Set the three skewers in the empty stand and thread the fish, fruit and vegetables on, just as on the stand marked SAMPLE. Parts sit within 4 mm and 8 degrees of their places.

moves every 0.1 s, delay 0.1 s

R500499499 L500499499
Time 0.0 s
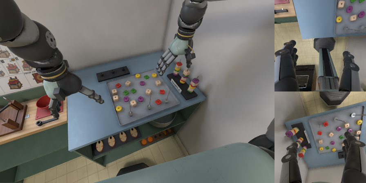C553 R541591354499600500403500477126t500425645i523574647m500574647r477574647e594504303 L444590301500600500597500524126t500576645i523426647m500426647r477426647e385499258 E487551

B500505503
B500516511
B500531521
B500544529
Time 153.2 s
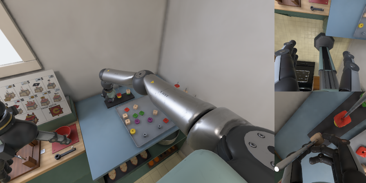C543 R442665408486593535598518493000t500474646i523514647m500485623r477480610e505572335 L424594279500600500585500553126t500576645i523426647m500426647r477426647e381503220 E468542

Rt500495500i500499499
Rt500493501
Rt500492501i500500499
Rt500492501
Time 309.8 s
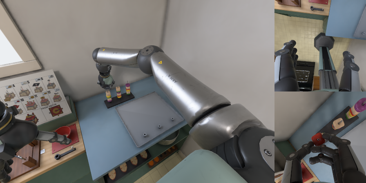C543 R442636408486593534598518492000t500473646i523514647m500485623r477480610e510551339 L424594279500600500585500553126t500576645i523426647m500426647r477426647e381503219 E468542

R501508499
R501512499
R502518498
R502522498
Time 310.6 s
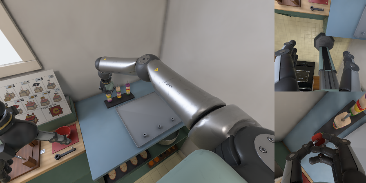C544 R442647408486593534598518492000t500473646i523514647m500485623r477480610e508558338 L424594279500600500585500553126t500576645i523426647m500426647r477426647e381503219 E468542

hold
Rt500493501i500503500
Rt500491501
Rt500491501
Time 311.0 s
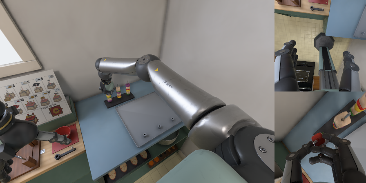C543 R442648408486593535598518492000t500472646i523515647m500485623r477480610e508558338 L424594279500600500585500553126t500576645i523426647m500426647r477426647e381503219 E468542

R501499498t500493500
Rt500495499
Rt500496499
Rt500496499
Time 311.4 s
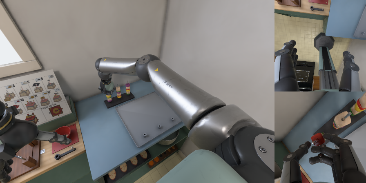C543 R442648408486593535598518492005t500463646i523517647m500485623r477480610e508558338 L424594279500600500585500553126t500576645i523426647m500426647r477426647e381503219 E468542

Rt500495499
hold
hold
hold
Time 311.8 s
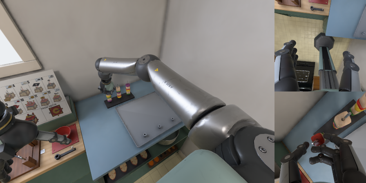C543 R442648408486593535598518492009t500458645i523517647m500485623r477480610e508558338 L424594279500600500585500553126t500576645i523426647m500426647r477426647e381503219 E468542

hold
R504496494500500499500
R508493490
R511488489500499500500
R514485490500497501500
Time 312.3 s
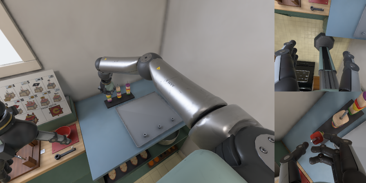C543 R444646405487593535598517492010t500457645i523517647m500485623r477480610e514554340 L424594279501600500585500553126t500576645i523426647m500426647r477426647e381503219 E468542

R517483495500492501500
R519482501500486500500
R519483504499483500500
R517484504499483500500
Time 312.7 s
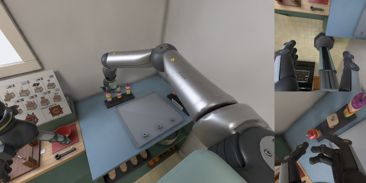C543 R451639405481593532598517508010t500457645i523517647m500485623r477480610e527548344 L424594279500600500585500553126t500576645i523426647m500426647r477426647e381503219 E468542

R515485504500484500500
R514485505500484500500
R514486505499486500500
R512486505500489501500
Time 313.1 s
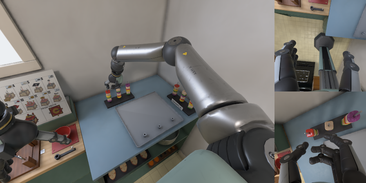C544 R456633406475593527594517529010t500457645i523517647m500485623r477480610e533544345 L423594279500600500585500553126t500576645i523426647m500426647r477426647e381503219 E468542

R509490503500492501500
R507493502500495500500
R505494502500497500500
R503496500500498500500
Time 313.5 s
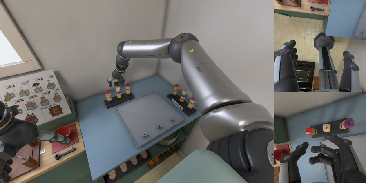C544 R460629409471593523589518541010t500457645i523517647m500485623r477480610e538542345 L423594279500600500585500553126t500576645i523426647m500426647r477426647e381503219 E468542

R502498499
hold
hold
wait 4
R505498495t500509500i500515499m500541521r500547535
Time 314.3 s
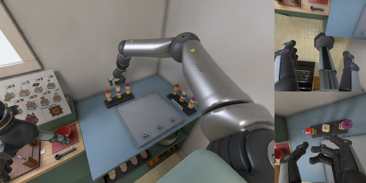C543 R461628409470593523589518543010t500457645i523517647m500485623r477480610e538542345 L423594279500600500585500553126t500576645i523426647m500426647r477426647e381503219 E468542

R511497490t500506500i500518500m500549524
R518495485t500501500i500519500m500547517r500546526
R522494482t500494500i500515500m500529505r500530507
R523495481t500490499i500513499m500518500r500524502
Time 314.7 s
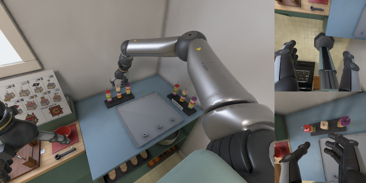C544 R466628406471593523589518542048t500462645i523533647m500528646r477522644e545540345 L424594279500600500585500553126t500576645i523426647m500426647r477426647e381503219 E468542

R523495481t500488500i500512500m500514500r500520501
R523495481t500488500i500512500m500513500r500516500
R523495480t500488500i500512500m500512500r500513500
R523496480t500488500i500511500m500512500r500512500
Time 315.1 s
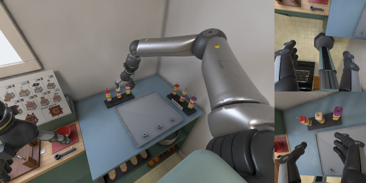C543 R476626398470593523589518542080t500451645i523549647m500549647r477548647e559538343 L423594279500600500585500553126t500576645i523426647m500426647r477426647e381503219 E468542

R523495481t500487500i500511500m500511500r500512500
R524495480t500487500i500511500m500511500r500511500e524497492
R523495481t500489500i500511499m500511499r500511499
R518496484t500490500i500511499m500511499r500511499
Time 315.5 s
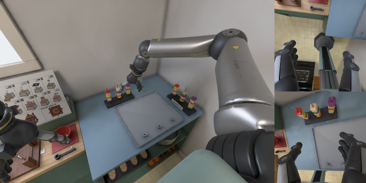C543 R487624388470593523589518542113t500434645i523565647m500565647r477565647e575537339 L423594279500600500585500553126t500576645i523426647m500426647r477426647e381503219 E468542

R514497487t500494501m500508500
R510498490t500494500m500504500r500504500
R507498493
R505498495
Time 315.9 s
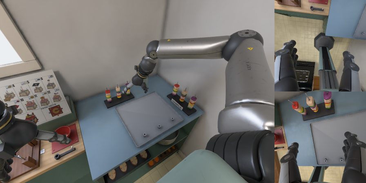C543 R493623384470593523589518542126t500426646i523574646m500575646r477574646e579538337 L423594279500600500585500553126t500576645i523426647m500426647r477426647e381503220 E468542

R503498496
R502499497
R501499498
hold
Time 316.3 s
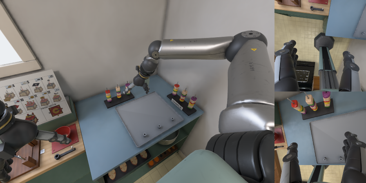C543 R494623383470593523589518542126t500424645i523574646m500574646r477574646e581538336 L423594279500600500585500553126t500576645i523426647m500426647r477426647e381503220 E468542

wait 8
R499499498
hold
hold
hold
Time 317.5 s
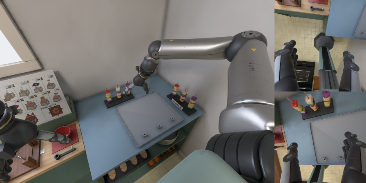C543 R494623383470593523589518542126t500424645i523574646m500574646r477574647e581538336 L423594279500600500585500553126t500576645i523426647m500426647r477426647e381503220 E468542

hold
hold
hold
hold
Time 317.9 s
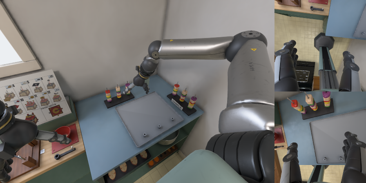C543 R494623383470593523589518542126t500424645i523574646m500574646r477574647e581538336 L423594279500600500585500553126t500576645i523426647m500426647r477426647e381503220 E468542

hold
hold
hold
hold
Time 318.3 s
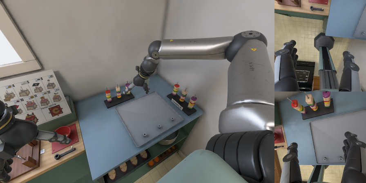C543 R494623383470593523589518542126t500424645i523574646m500574646r477574647e581538336 L423594279500600500585500553126t500576645i523426647m500426647r477426647e381503220 E468542

done
